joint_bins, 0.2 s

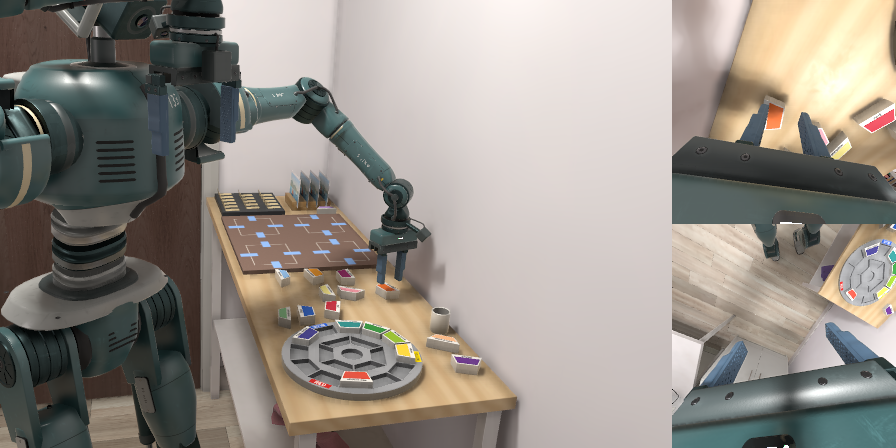R joints 137 33 -97 106 -47 98 -107, 336 -105 503, 0 0 -100, 0 100 0, 110. L joints 45 94 -87 82 -79 50 -40, 270 617 63, 0 -1 -100, -41 -91 1, 42. Torso joints 487. Base. Camera 940 -722 683, -50 81 -32, 83 55 7

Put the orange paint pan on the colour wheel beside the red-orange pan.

128 128 128 128 128 128 128 255 124 128 124 117 142 122 118 98 128 128 128 128
